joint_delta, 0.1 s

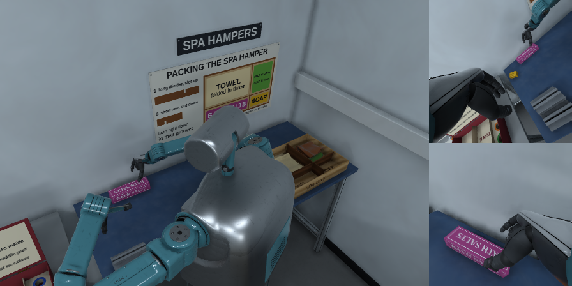R joints 71 30 -86 74 37 -48 94, 644 -151 111, 16 38 -91, 92 -40 -1, 49, tips 15 3 124, 15 90 125, 6 43 74. L joints 97 81 -75 141 81 -72 41, 368 260 333, -1 0 -100, -93 36 1, 30, tips 15 -24 124, 21 -69 125, 4 -69 125. Torso joints 380. Base. Camera -303 643 1200, 42 -68 -60, -84 -54 2

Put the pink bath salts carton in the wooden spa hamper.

R484438504419480526503501t500500500i500500500 L500500500500500501500501t500501500m500501500
